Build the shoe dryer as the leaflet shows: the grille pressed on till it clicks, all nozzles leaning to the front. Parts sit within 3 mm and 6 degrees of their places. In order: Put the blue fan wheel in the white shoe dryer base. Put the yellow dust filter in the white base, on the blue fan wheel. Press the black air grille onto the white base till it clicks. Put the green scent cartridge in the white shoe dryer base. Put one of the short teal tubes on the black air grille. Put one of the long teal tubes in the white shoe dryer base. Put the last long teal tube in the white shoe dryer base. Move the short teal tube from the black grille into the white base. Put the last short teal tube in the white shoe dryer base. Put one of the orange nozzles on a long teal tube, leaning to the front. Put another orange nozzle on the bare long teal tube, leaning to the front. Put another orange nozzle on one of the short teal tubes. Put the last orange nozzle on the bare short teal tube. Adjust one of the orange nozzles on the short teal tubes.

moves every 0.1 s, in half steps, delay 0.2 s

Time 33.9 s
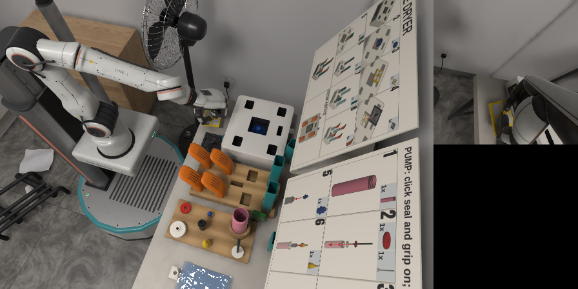C560 R487744419511598486585499553002t524547655i526577657m509563594r486559584l469558576e359645413

R584444464501506502500
R596468460500506500500i501496498
R599486461499506498500t500504498m500500499r500500499l500500499
R597500462499506498500l500501499
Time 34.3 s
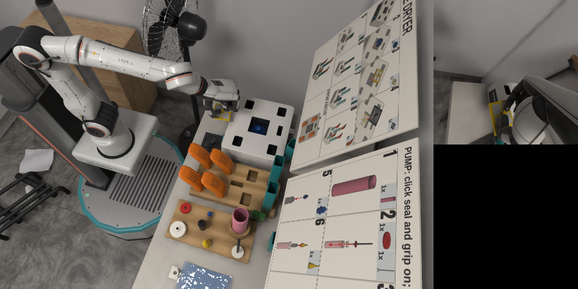C560 R501727413509599486587499550002t524547655i527577657m509562596r486559586l470557578e368644413

R592510465r499500498
R575518472499504496500m500500499
R559524478
R538524485
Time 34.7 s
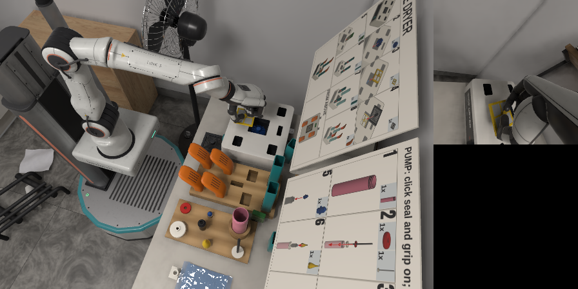C560 R522726406508599485589500546001t524547655i527577657m509562595r486559584l469558577e390644410

R521522491
R508516497
R500510500
Rt501503499i500498499
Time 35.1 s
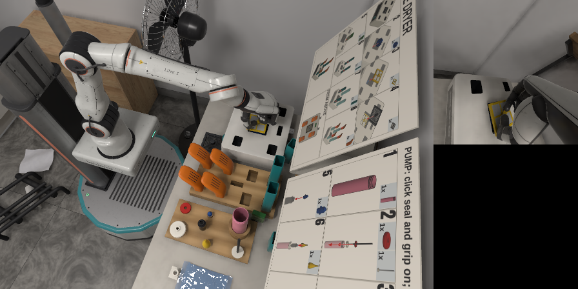C560 R531731403508599485589499545001t524547655i527577657m510562595r485559584l469558577e399646408

Rm500500501r500500501
hold
Rm500500502l501499501
hold
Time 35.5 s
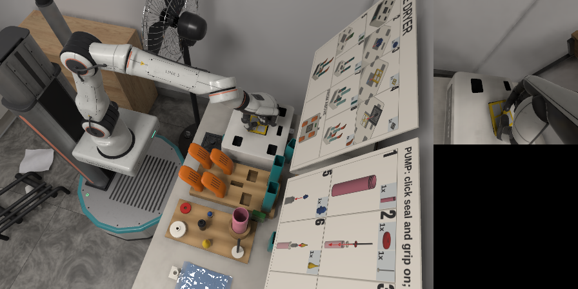C560 R532733403509598485589498545001t524547655i526577657m510562595r485559584l469558577e399646408

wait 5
R502500499500502500500
R504504499
R504506499
R500508500502500499500
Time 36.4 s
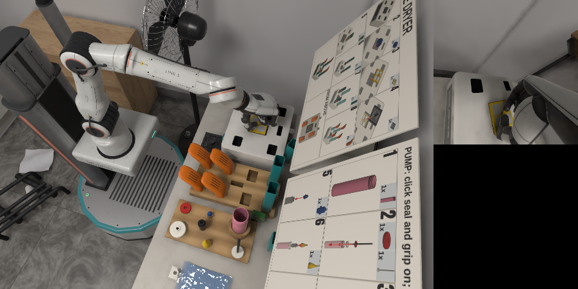C560 R532733403509598485589498545001t524547655i526578657m510562596r486559585l470557577e400646408

R498508501500500500500
R500510500498500501500
R500510500498500504500
R499510498498500504500
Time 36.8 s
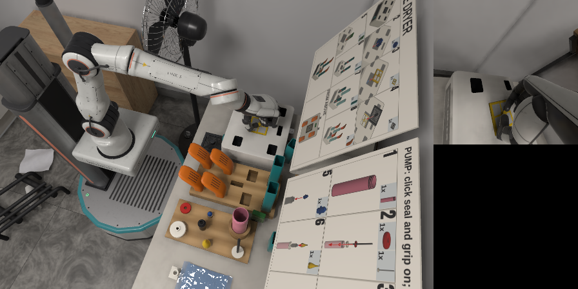C560 R533735403509598485590498544001t524547655i526578657m510562596r486559585l470557577e401646408

R498508501498500504500
R498510501496500505500
R498508501
R497498499500500500500
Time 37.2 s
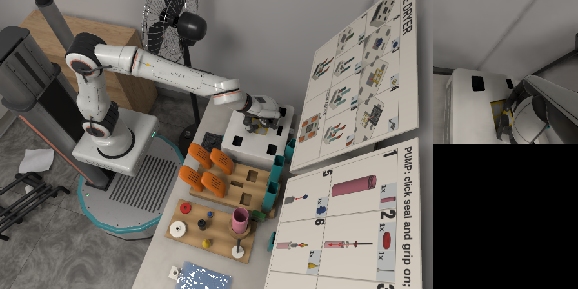C560 R533738403506598484590502544002t524547655i526578657m510562596r486559585l470557577e403647408

R499496498
hold
hold
hold
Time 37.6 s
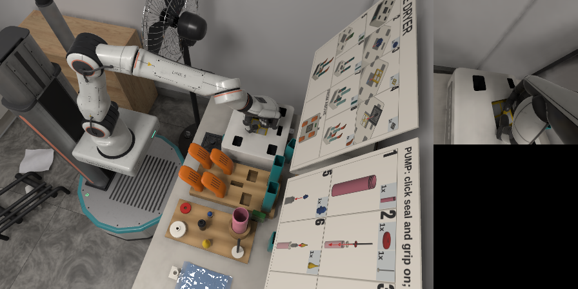C560 R533738403505598483590503544002t524547655i526577657m510562596r486559585l470557577e403647408

hold
Rt500503499r500500501
R499496498t500501500i500499500
Rt500499500i500501500r500500499
R497494499r500500499
R497484499t500498500i500502500
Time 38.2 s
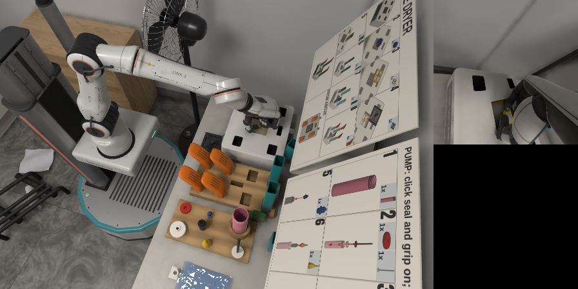C560 R533738403505598483590503544002t524547655i526577657m510562596r486558586l470557578e403647408

R497470499t500498500i499502500
R487446499499496498500t500496500i499504500
R472430497497490495500t500495499i499510499m500500503r500500503l500500502
R448434494492484491500t500498500i499509500m500498505l501498504
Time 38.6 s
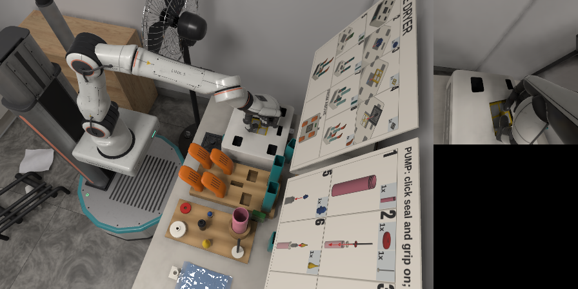C560 R533736403505598483590503544004t524545655i526579657m510562597r486558585l470557578e403647408

R427452491490478488500t500502500m499498505l501498504
R413478488490476488500m499499504r500500503l501499503
R409502488488476489500m500501503r500500503l500500502
R411524489488478489500r500500503l500500502
